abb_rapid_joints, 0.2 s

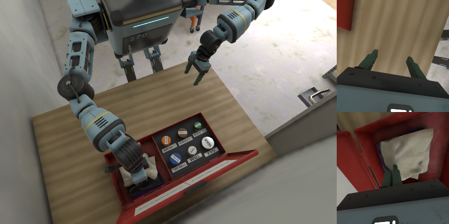R joints 111 29 -80 51 -103 79 112, 712 -300 906, 23 1 -97, -97 0 -23, 3. L joints 140 46 -120 135 89 -50 -4, 377 121 919, 8 -34 -94, -100 -3 -8, 80. Torso joints 403. Base. Camera 838 -279 1690, -38 24 -89, 44 90 5
T_ROB_R: MoveAbsJ [110.5,28.8,-80.5,51.0,-103.0,79.1,112.0], vmax, fine, tool0;
T_ROB_R: g_MoveTo 3.3;
T_ROB_L: MoveAbsJ [139.9,46.4,-119.8,134.7,89.3,-50.1,-3.7], vmax, fine, tool0;
T_ROB_L: g_MoveTo 79.5;
Set_torso [403.3];
Set_base [0.0,0.0,0.0];

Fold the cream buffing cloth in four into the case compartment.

T_ROB_R: MoveAbsJ [109.8,27.9,-80.6,49.2,-103.6,77.2,111.2], vmax, fine, tool0;
T_ROB_R: g_MoveTo 0.0;
Set_base [0.0,-0.1,0.0];
